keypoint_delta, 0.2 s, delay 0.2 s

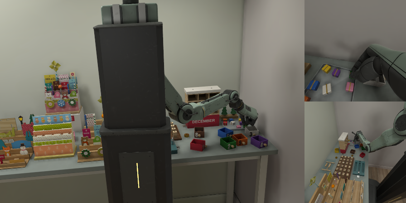R 528 737 1644, 1 91 42, 99 5 -13, 0, tips 19 45 149, 22 65 150, 8 52 84, -13 49 74. Base. Camera 781, -2 33 94, 100 5 0

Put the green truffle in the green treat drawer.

R474456473513500502512500497t501506498i501495499m500500496r500501498 B500500500
